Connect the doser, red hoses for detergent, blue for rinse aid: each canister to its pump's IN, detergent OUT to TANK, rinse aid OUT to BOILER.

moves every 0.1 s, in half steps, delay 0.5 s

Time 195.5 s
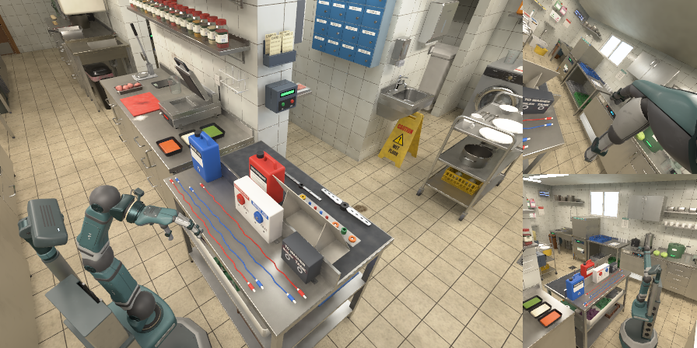C539 R446666385548588494586452480096t515488623i521606624m504606625e359715398

hold
R500498500
R500494500e500494500
R500486500e500486500
R500480500e497478501
R500474500e497472501
R500466500e497466501
R500460500e500460500
R501454498e506456499
R500448500e511454498
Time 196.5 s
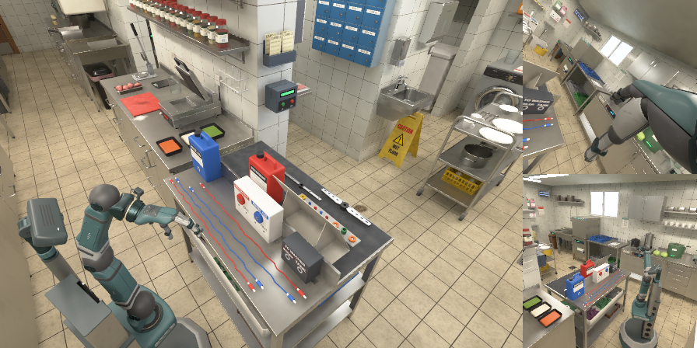C539 R446664385548588494586452480096t515488623i521606624m504606625e359713398

R502446501e514452497
R502450501e508454498
R500454500e503456499
R500456500e500458500
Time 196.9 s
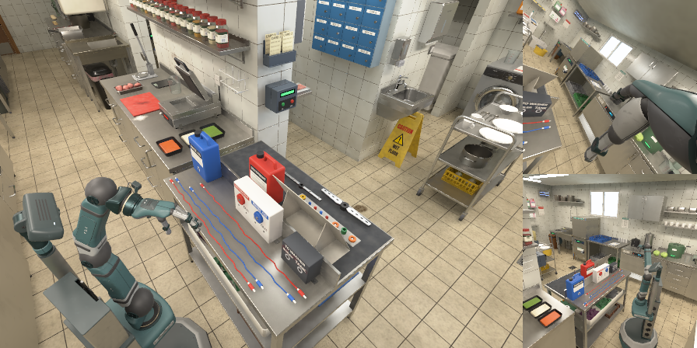C539 R446657385548588494586452480096t515488623i521606624m504606625e359706398

R500456500e500458500
R500460500e494458501
R500460500e497458501
R500458500e497458501
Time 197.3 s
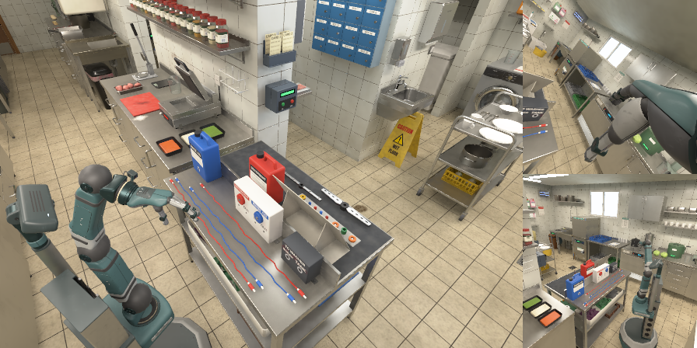C539 R446646385548588494586452480096t515488623i521606624m504606625e362697397

R501456498e500456500
R500454500e503456499
R500456500e500456500
R500460500e496458499
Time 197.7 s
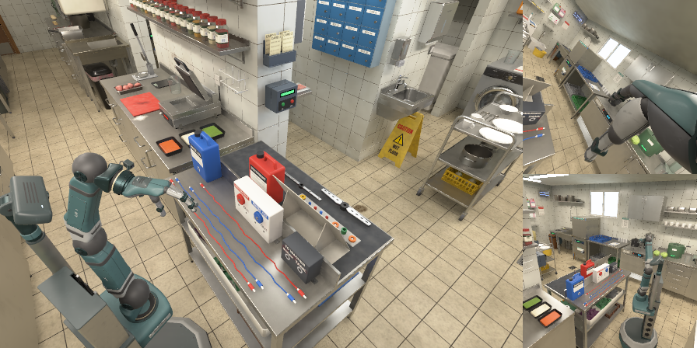C539 R446637385548588494586452480096t515488623i521606624m504606625e362688397

R500460500e497458501
R500458500e497458501
R502454501e503456499
R500456500e500456500
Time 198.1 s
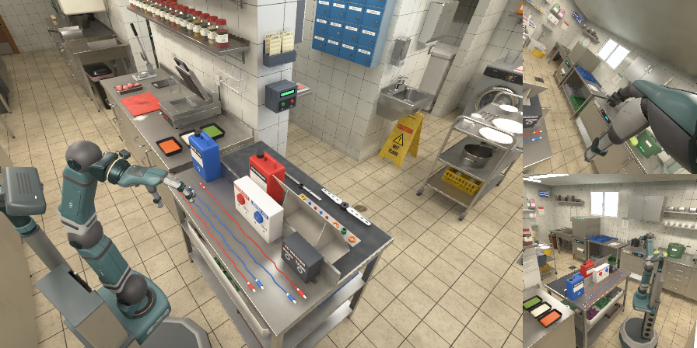C539 R446628385548588494586452480096t515488623i521606624m504606625e362679397

R500458500e497456501
R500456500e500456500
R500456500e500456500
R500458500e497456501
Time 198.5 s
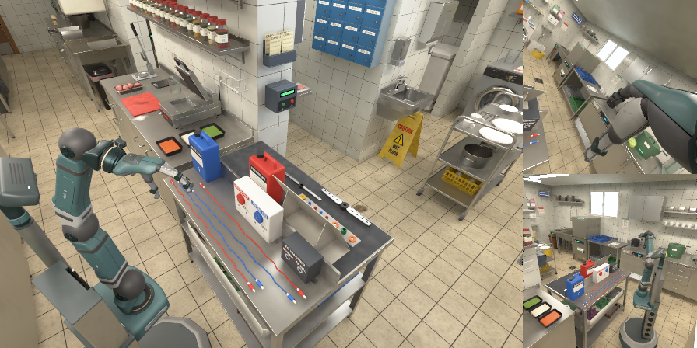C539 R446620385548588494586452480096t515488623i521606624m504606625e362670397

R500456500e500456500
R500456500e500456500
R501456498e500456500
R500456500e503456499
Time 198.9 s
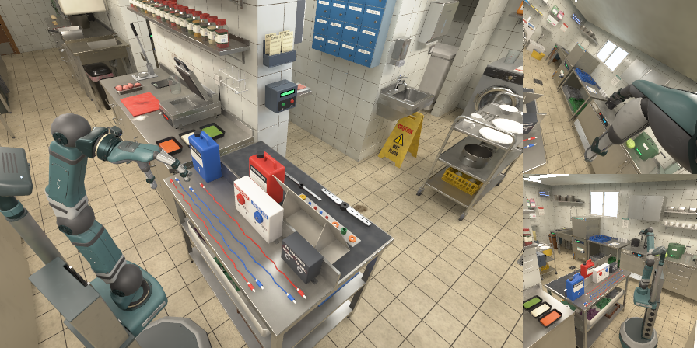C539 R446610385548588494586452480096t515488623i521606624m504606625e362661397

R500458500e500458500
R500458500e500458500
R500458500e500458500
R500456500e500458500
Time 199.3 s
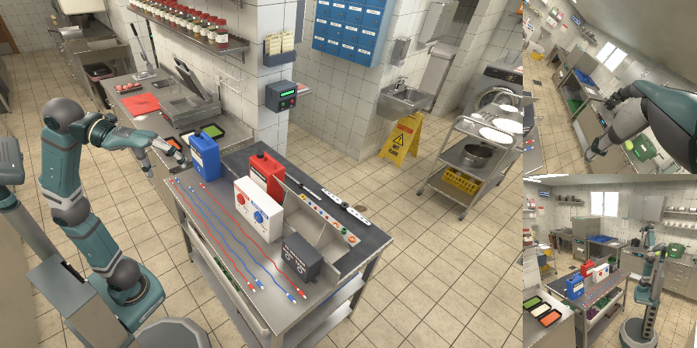C539 R446601385548588494586452480096t515488623i521606624m504606625e362651397

R502458501e497458501
R500458500e497456501
R500458500e497458501
R500456500e500456500
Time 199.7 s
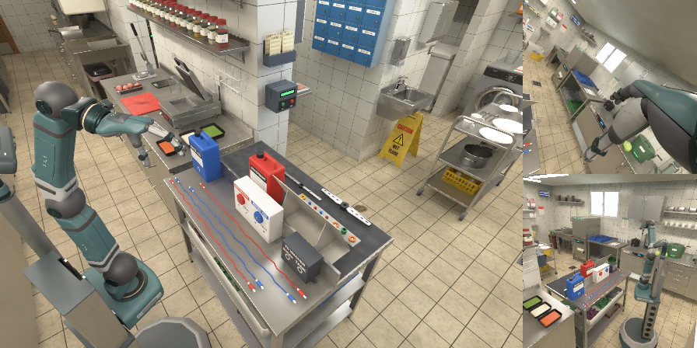C539 R446592385548588494586452480096t515488623i521606624m504606625e362643397

R500456500e500456500
R500458500e499456502
R500458500e497458501
R500460500e494458501
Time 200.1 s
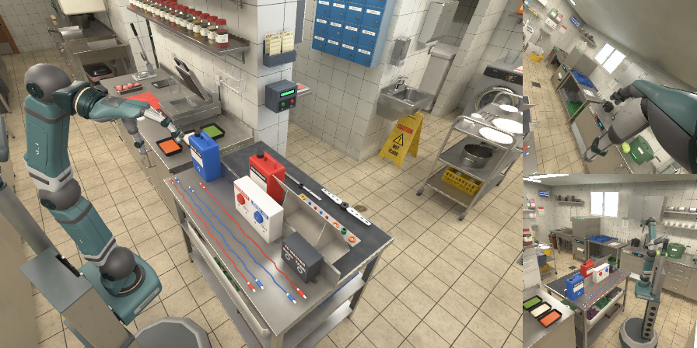C539 R446583385548588494586452480096t515488623i521606624m504606625e362634397

R500466500e486460503
R500474500e483466503
R500480500e492476502
R500486500e500486500
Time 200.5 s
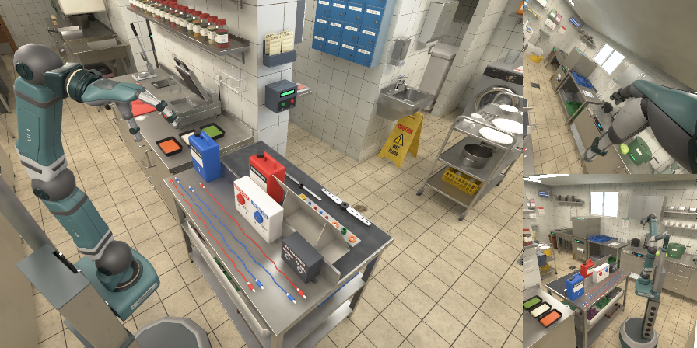C539 R446574385547588494586452480096t515488623i521606624m504606625e362625397

hold
hold
hold
hold
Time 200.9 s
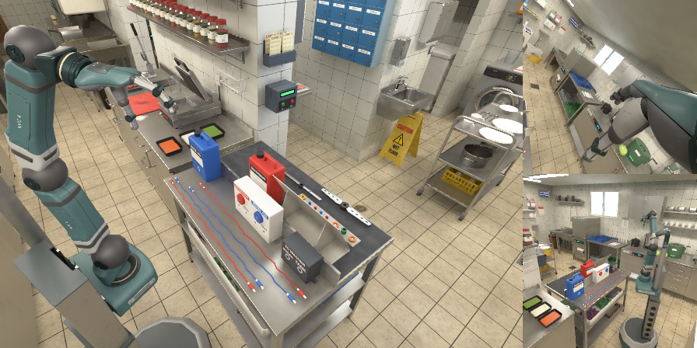C539 R446567385547588494586452480096t515488623i521606624m504606625e359616398

hold
R501496498
R500484500e500484500
R502468501e497468501
R502454501e503454499
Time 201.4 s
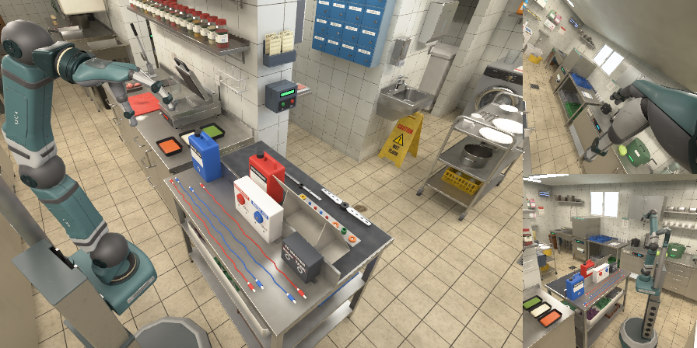C539 R446566385548588494586452480096t515488623i521606624m504606625e359615398

R500446500e517452497
R500448500e514454497
R501454498e506456499
R500456500e500456500
R500460500e494458501
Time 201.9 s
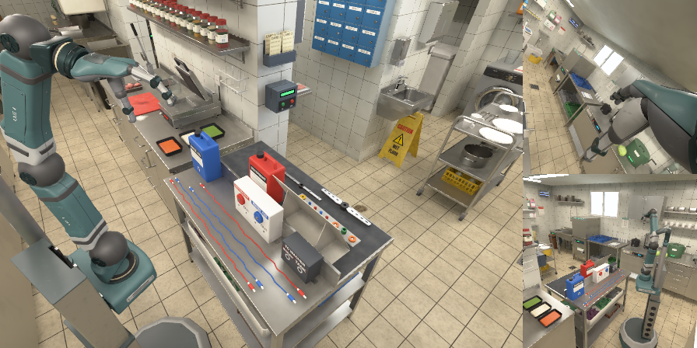C539 R446562385548588494586452480096t515488623i521606624m504606625e360611398

R500470500e478462504
hold
hold
hold
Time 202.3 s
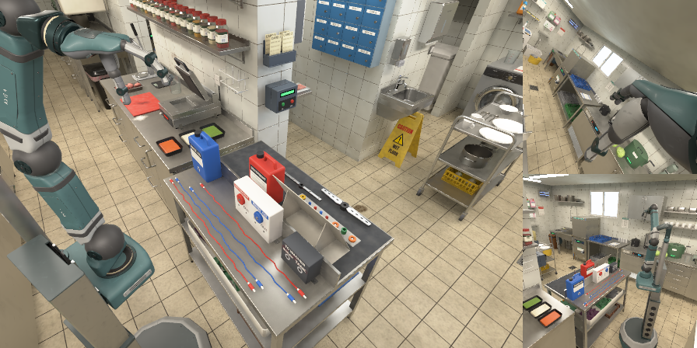C539 R446552385547588494586452480096t515488623i521606624m504606625e362602397

hold
hold
hold
B500500505
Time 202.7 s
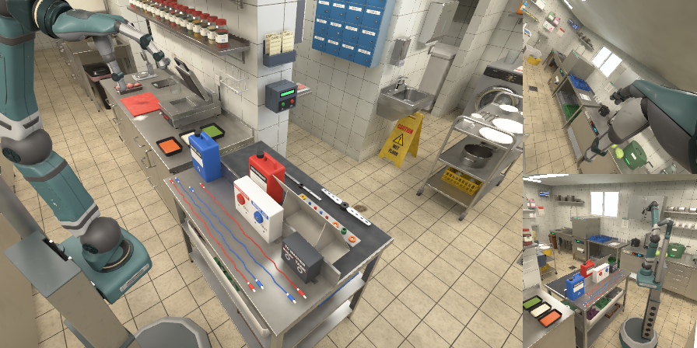C539 R446546385548588494586452480096t515488623i521606624m504606625e359594398

B500500513
B500500524
B500500533
B500500542
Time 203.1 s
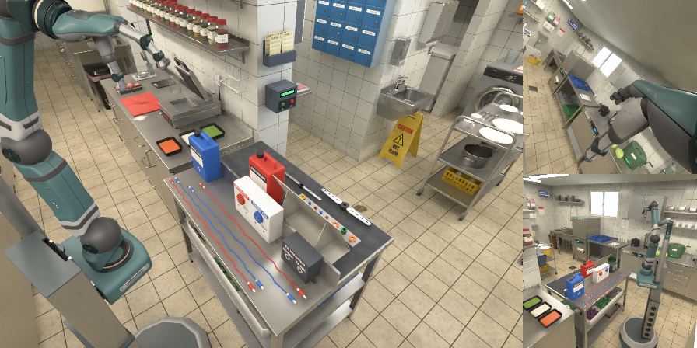C539 R446546385548588494586452480096t515488623i521606624m504606625e359595398

B500500549
R502500501 B500500557
B500500563
B500500570
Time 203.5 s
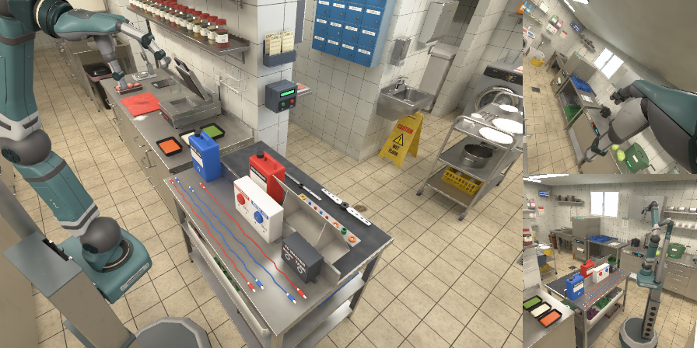C539 R446546388548588495586452483096t515488623i521606624m504606625e359595397

B500500575
B500500578
R499498502 B500500582
B500500584
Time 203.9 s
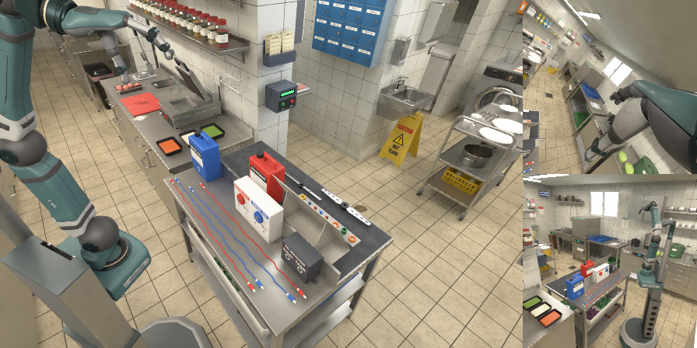C539 R444546399548588502588452495096t515488623i521606624m504606625e357595396

B500500586
R500500500500500500500 B500500586
B500500585
B500500583
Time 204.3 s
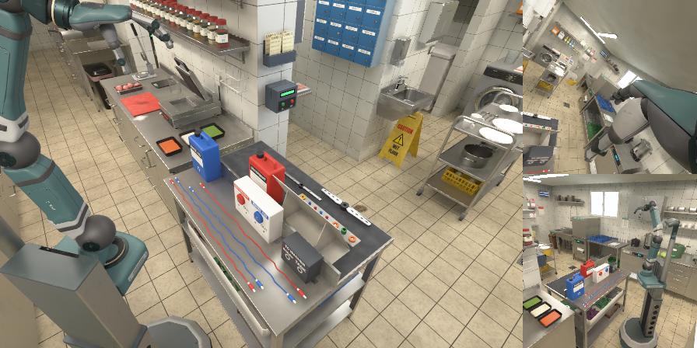C539 R439546415546588512587452514096t515488623i521606624m504606625e354595393

B500500580
B500500576
B500500571
B500500565
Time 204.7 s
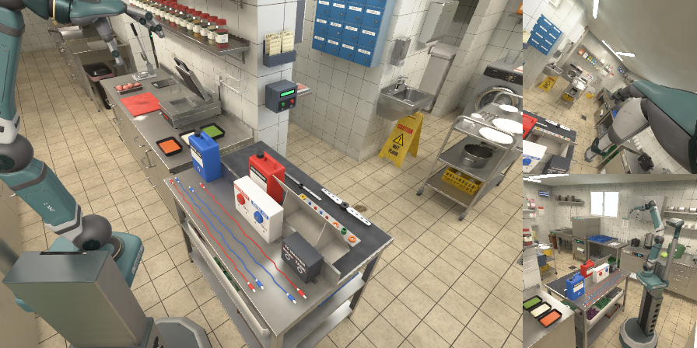C539 R429545431542588523581452535096t515488623i521606624m504606625e352595390

B500500558
B500500552
B500500544
R502500501 B500500535
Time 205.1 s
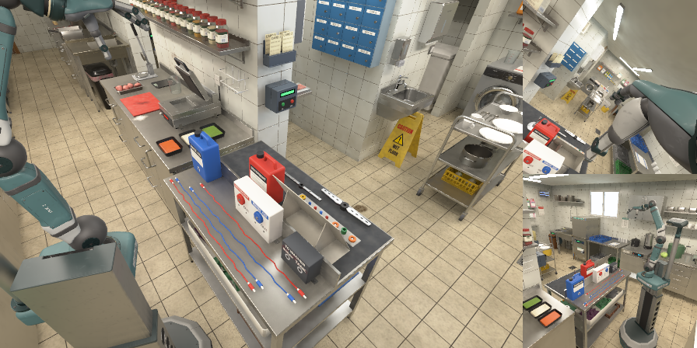C539 R415545444535588532570452553096t515488623i521606624m504606625e350595386

B500500526
B500500516
R501500498
B503500497
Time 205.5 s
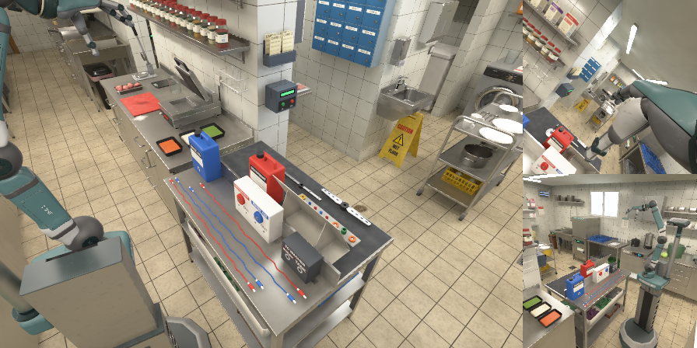C539 R404545451529588538560452564096t515488623i521606624m504606625e350595383

R500500500 B508500486
B514500474
B520499463
B526499453
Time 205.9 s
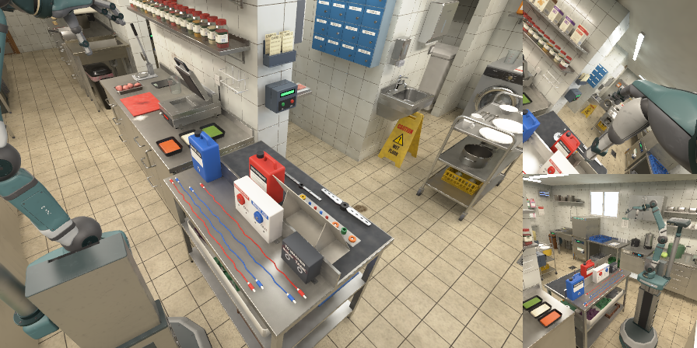C539 R398545454526588540555452569096t515488623i521606624m504606625e350595381

R502500501 B531498445
B535498438
R502500501500500500500 B539497431
B542497426
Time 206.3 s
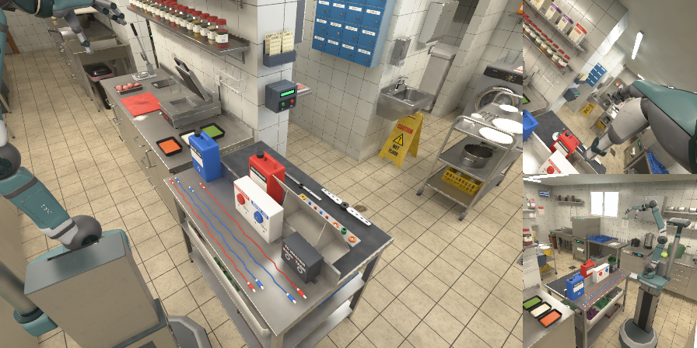C539 R399545455527588539557452567096t515488623i521606624m504606625e348595384

B544497421
B545496419
B546496418
R504500498 B547496418
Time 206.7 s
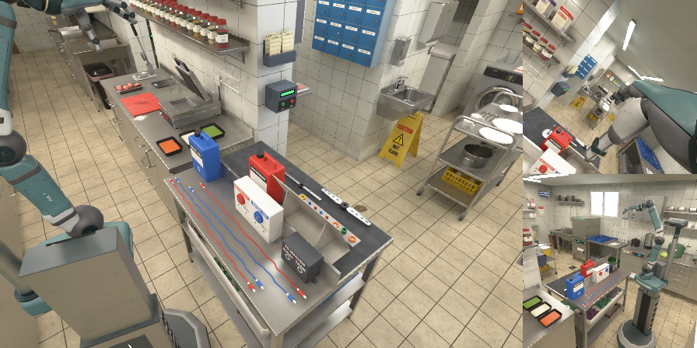C539 R405545460533588535567452557096t515488623i521606624m504606625e343595398

B545496422
R503500499500500500500 B543497424
B540497430
B536497436
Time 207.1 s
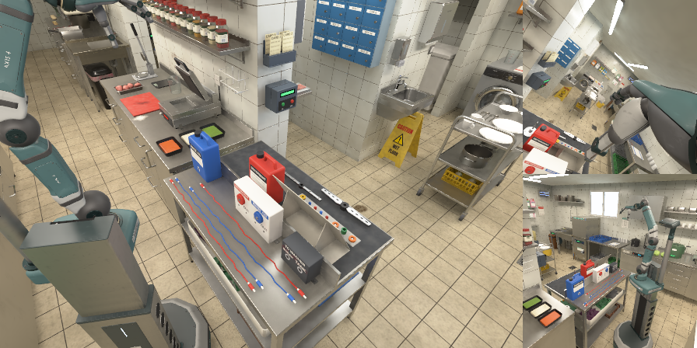C539 R414545467540588526578452540096t515488623i521606624m504606625e340595420

R501500498 B532498442
B528498453
B523498461
B516499471
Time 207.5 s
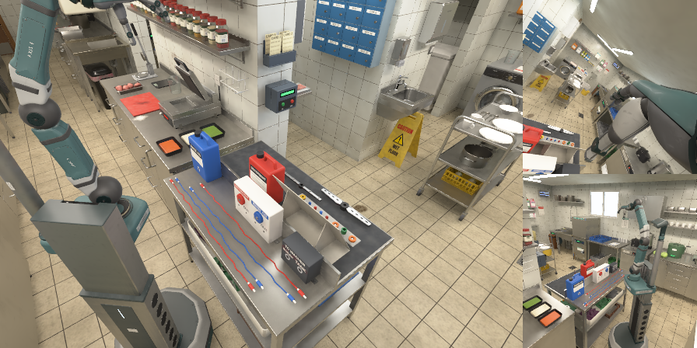C539 R425545471545588516585452521096t515488623i521606624m504606625e342595442

R499500497 B510499482
hold
R497500498
hold
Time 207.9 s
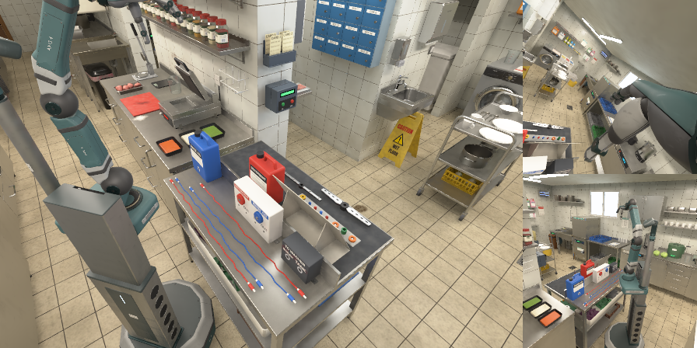C539 R433546472547588508588452506096t515488623i521606624m504606625e347595458

hold
hold
hold
hold
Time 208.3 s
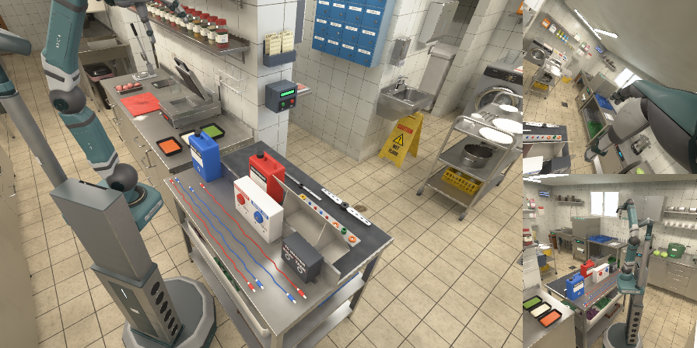C539 R436546473548588505588452501096t515488623i521606624m504606625e349595464

hold
hold
R502500501
hold
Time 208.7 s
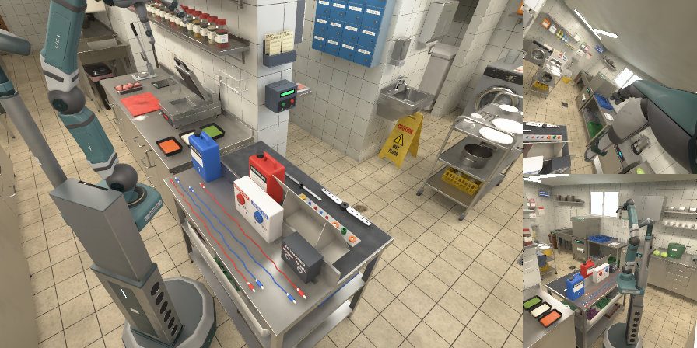C539 R436546473548588505588452501096t515488623i521606624m504606625e349595464

R500500500m500499500
Ri498500500m500485500
Ri496500500m500453485
Ri495500500m501444465
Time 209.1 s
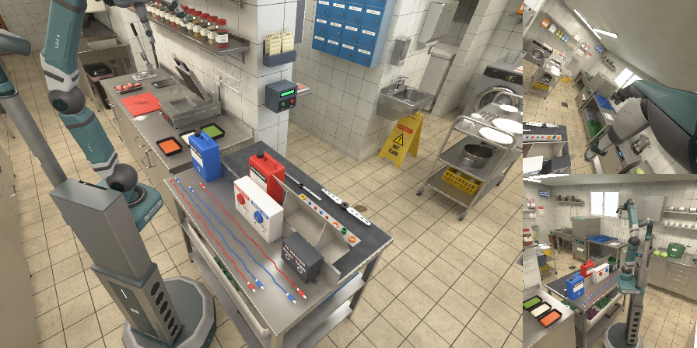C539 R436546472548588505588452501096t515488623i521606624m504606625e349595464

Ri496500500m502456453
Rm502480462
hold
hold
hold
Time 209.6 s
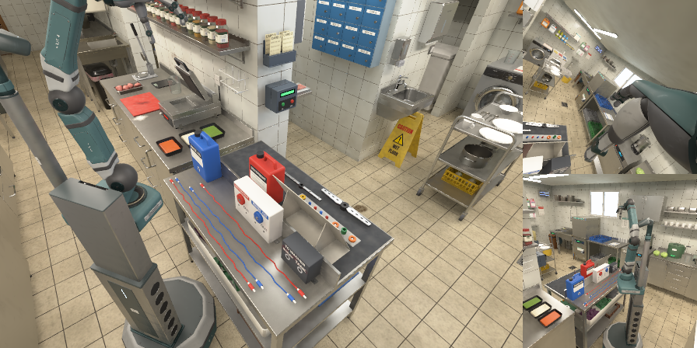C539 R436546472548588505588452501094t515488623i519606624m504588624e349595464

R523516509501496503500t500511501i500484501
R550534520500494507500
R572552530499492512500t500514501i500485501
R583562538499490512500t500512500i500488500
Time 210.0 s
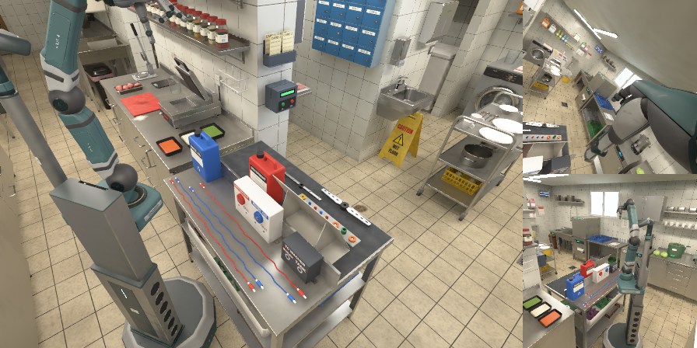C539 R436546472548588505588452501072t515488623i516605624m506544576e349595464

R580568545499488512500t500513500i500487500
R573572550499488512500t500513500i500488500
R566576555500488510500t500512500i500488500
R562578557500488510500t500511500i500495500
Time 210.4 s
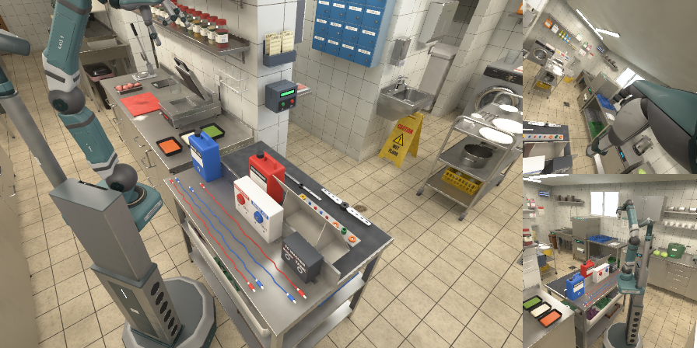C539 R440549474546589506589454503057t515496624i516593625m506543575e350595463

R554582559500488510500t500509500i500495500
R547586562499488512500t500501500i500496500
R541588564499488512500t501515497i502480495m500500498
R536588564499488509500t500503499i500497499m500500499
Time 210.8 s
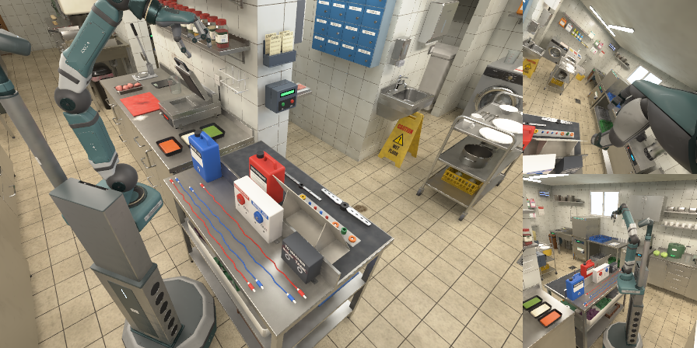C539 R457563483537593509592462510036t515510624i516578625m506543575e355594463

R529590564499488509500t502520495i502483495m500500498
R519594564499488509500t499497501i498509502m500500501
R514596565499488509500
R507596563499488509500i498512503
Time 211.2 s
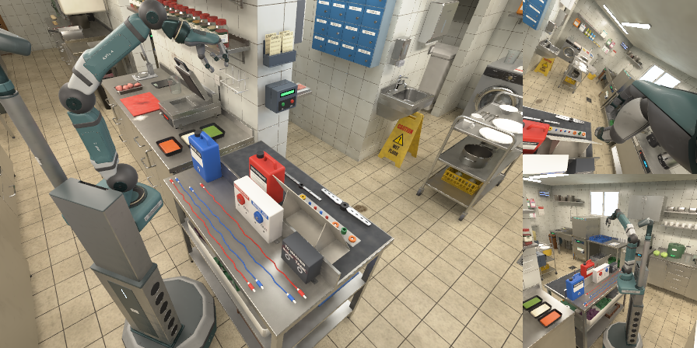C539 R468580495529595511594470518021t515521624i516571625m506543574e358593463

R501596562499488509500
R495596560497488508500
R488598560497488508500
R482598558496488509500
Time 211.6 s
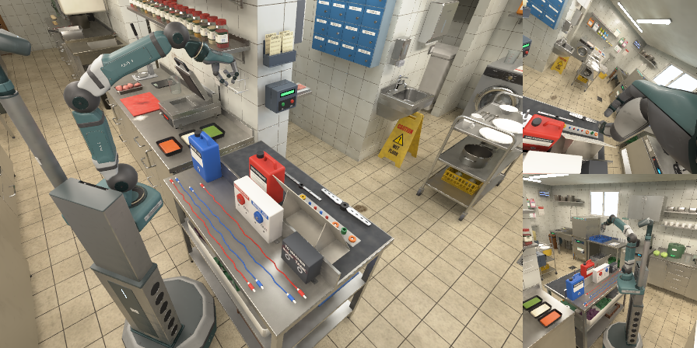C539 R474599507521597512594477527002t516534622i517557622m506543573e362593463

R476598556496488509500
R471598553497488508500
R466598549497488508500
R459598545497488508500
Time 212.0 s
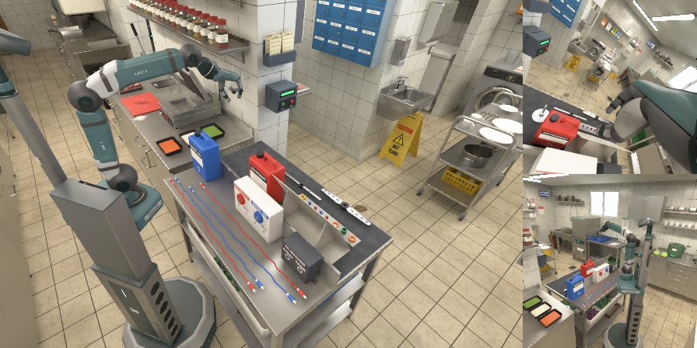C539 R475620520514598512592483535016t515525624i515569625m506543574e364593464

R455598542497488508500
R450596538497488508500
R445594535497488508500
R441594530495488507500
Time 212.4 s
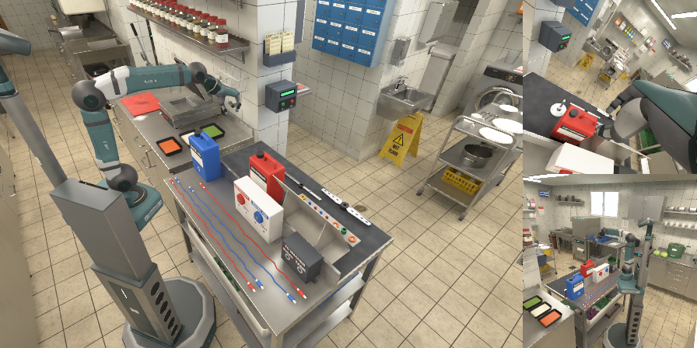C539 R471641531506599510589490544017t515525624i515569625m506543574e367593465

R435592524495486507500
R430590520495488507500
R425588514495488507500
R424586508495488507500
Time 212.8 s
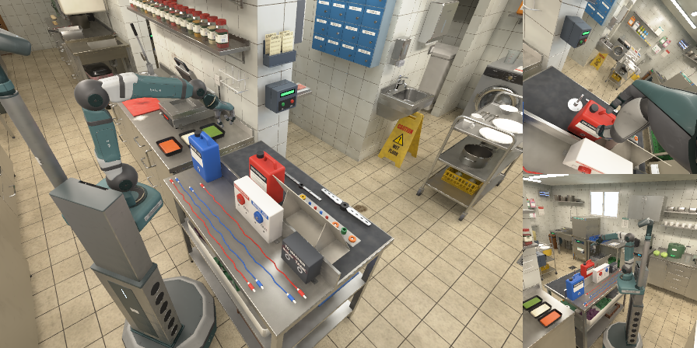C539 R462661539500600508586496551017t515525624i515569625m506543574e368593466

R423580503495488507500
R423576498497488505500
R429564495498488503500
R435552492498490503500
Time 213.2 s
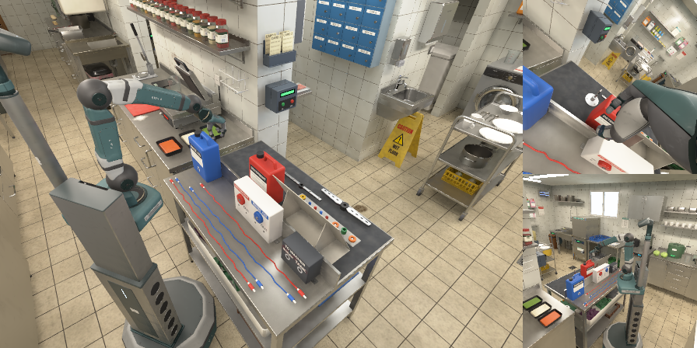C539 R449680544495600505581501559017t515525624i515569625m506543574e369593468

R444540493498492503500
R456532494499492502500
R473518496
hold
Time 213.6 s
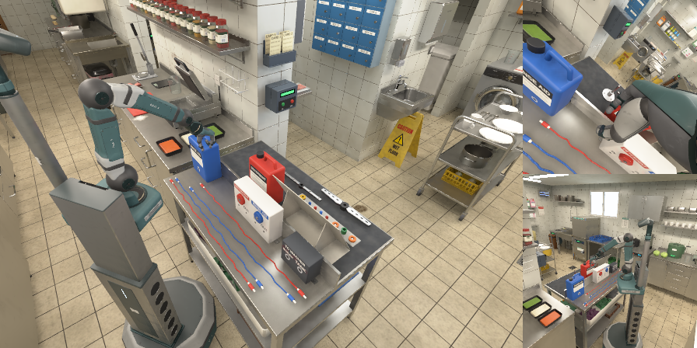C539 R433698544491600501575506566017t515525624i515569625m506543574e370593469

hold
R499500502
hold
hold
